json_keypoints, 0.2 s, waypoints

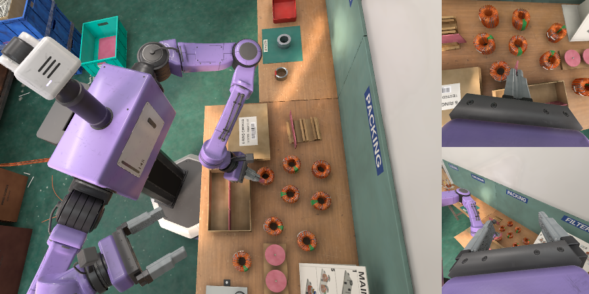R 377 -206 581, 58 76 -29, 81 -51 29, 94. L 445 55 142, 60 3 -80, 7 -100 1, 2. Base. Camera 582 -177 1165, -26 27 -92, 92 35 -16
{"right": {"points": [307.3, -297.0, 616.1, 330.7, -176.7, 564.8, 423.2, -234.8, 597.6]}, "left": {"points": [372.4, 50.8, 237.4, 445.4, 44.0, 141.8, 443.8, 65.9, 141.5]}, "base": [0.0, 0.0, 0.000]}

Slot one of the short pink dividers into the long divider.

{"right": {"points": [307.7, -297.4, 616.7, 331.1, -177.0, 565.5, 423.6, -235.1, 598.3]}, "left": {"points": [335.9, 0.0, 228.4, 406.3, 13.9, 131.7, 399.6, 32.8, 131.6]}}
